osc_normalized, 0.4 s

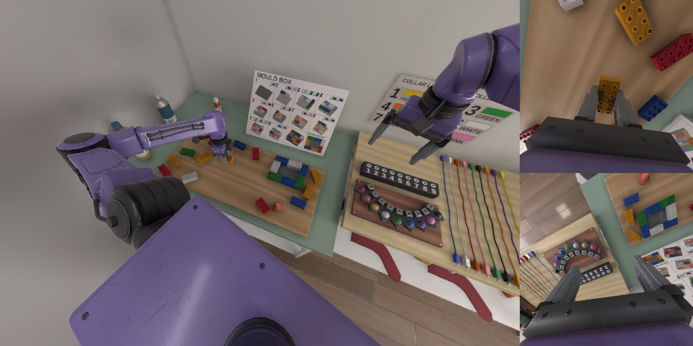R 537 -56 355, 0 0 -100, 0 100 0, 94. L 365 445 71, 0 0 -100, 85 52 0, 31. Base. Head 38 59. Camera 103 42 704, 40 31 -86, 61 -79 0

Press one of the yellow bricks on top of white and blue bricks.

[0.000, 0.000, 0.000, 0.000, 0.000, 0.000, -1.00, 0.330, -0.401, 0.025, 0.004, -0.004, -0.122, 0.99, 0.000, 0.000, 0.000, 0.000, 0.000]
